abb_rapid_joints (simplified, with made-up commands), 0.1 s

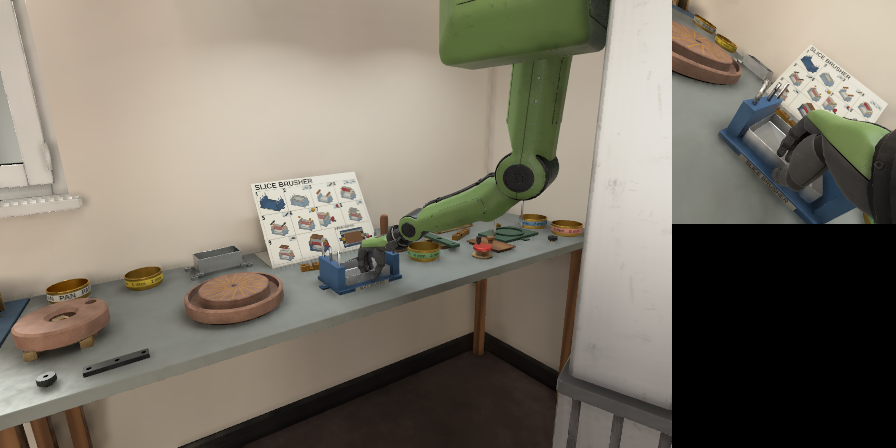R joints -1 8 68 -14 9, 492 -241 39, 27 -4 -96, 96 -9 27, 18, tips 15 30 124, 21 63 125, 4 63 125, -13 64 121. Torso joints 933. Base. Camera -135 545 438, 67 -70 -25, -73 -68 -5
MoveAbsJ [-1.4,8.3,67.6,-14.0,9.2], v10, fine, tool0;
g_MoveTo 17.9;
Set_thumb [15.2,30.4,123.8];
Set_index [21.4,63.5,125.4];
Set_middle [4.3,63.3,125.4];
Set_ring [-12.5,63.7,121.4];
Set_torso [932.5];
Set_base [0.0,0.0,0.0];

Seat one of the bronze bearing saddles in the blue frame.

MoveAbsJ [-3.4,8.6,72.7,-17.1,9.6], v300, fine, tool0;
g_MoveTo 18.1;
Set_thumb [15.3,30.7,123.9];
Set_index [21.4,64.0,124.7];
Set_middle [3.8,62.7,125.5];
Set_ring [-12.5,63.1,121.4];
